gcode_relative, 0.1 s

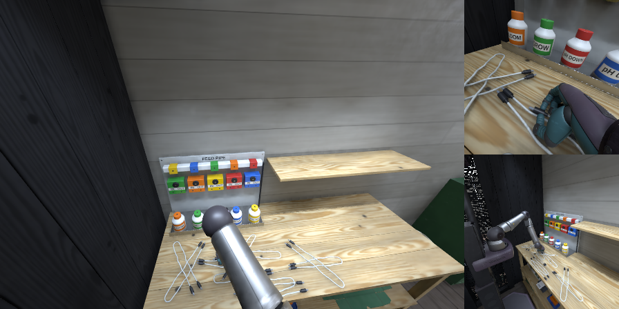R 530 159 -2, -7 43 -90, 99 17 0, 2, tips 19 33 105, 19 56 108, 6 44 70, -10 40 62, -21 39 56. Base. Camera 32 142 929, 87 -11 -47, -13 -99 0

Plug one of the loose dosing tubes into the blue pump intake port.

G91 G1 X0.3 Y0.1 Z8.3 A0.0 B0.0 C0.0 S0.0
M100 (middle) 0.2 0.1 -1.6
M100 (ring) 0.1 0.4 -1.7
